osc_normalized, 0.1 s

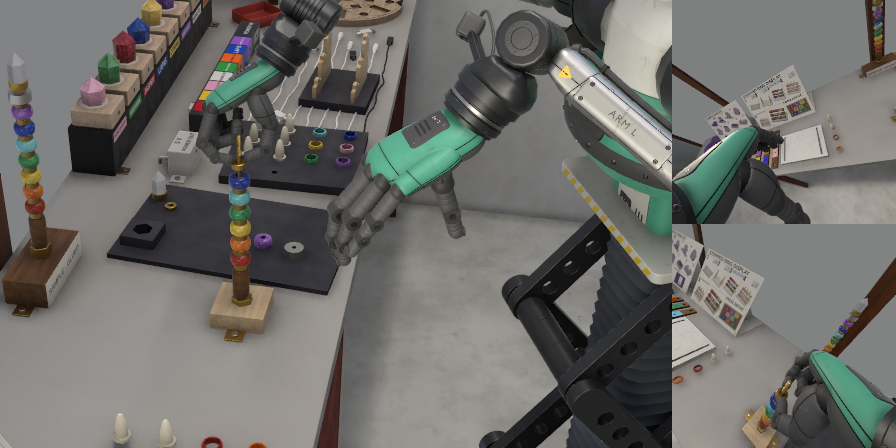R 527 -129 1041, 2 34 -94, 100 -5 0, 5, tips 18 32 107, 19 59 109, 7 45 66, -10 42 59, -21 41 53. L 432 250 1174, 0 0 -100, -100 0 0, 96, tips 15 12 123, 21 -106 124, 4 -106 125, -13 -107 122, -28 -104 102. Base. Camera 712 1075 1751, -21 -81 -55, -97 23 4

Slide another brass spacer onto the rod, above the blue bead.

[-0.002, -0.002, -0.019, 0.000, 0.000, 0.000, 0.97, 0.000, 0.000, 0.000, 0.000, 0.000, 0.000, 0.000, 0.000, 0.000, 0.000, 0.000, 0.000, 0.000, 0.000, 0.000, 0.000, 0.000, 0.000, 0.000, 0.000, 0.000, -1.00, 0.000, 0.000, 0.000, 0.000, 0.000, 0.000, 0.000, 0.000, 0.000, 0.000, 0.000, 0.000, 0.000, 0.000, 0.000, 0.000, 0.000, 0.000]
